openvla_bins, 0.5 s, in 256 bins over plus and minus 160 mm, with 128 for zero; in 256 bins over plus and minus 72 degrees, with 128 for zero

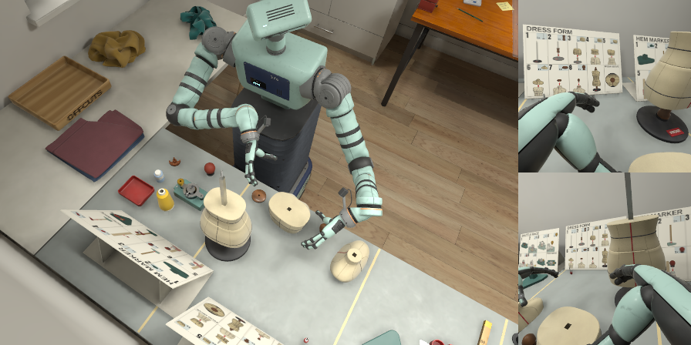R 25 -3 1259, 66 70 25, -55 69 -46, 81, tips 13 -22 96, 18 101 96, 4 102 98. L 166 182 1212, -71 6 70, 42 -77 49, 81, tips 13 22 96, 18 -102 97, 4 -101 98. Base. Camera 1263, 3 -53 -85

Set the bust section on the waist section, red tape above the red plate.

143 167 158 128 131 133 255 128 128 128 128 128 128 128 128 128 145 101 156 130 132 148 255 128 128 128 128 128 128 128 128 128 128 128 128
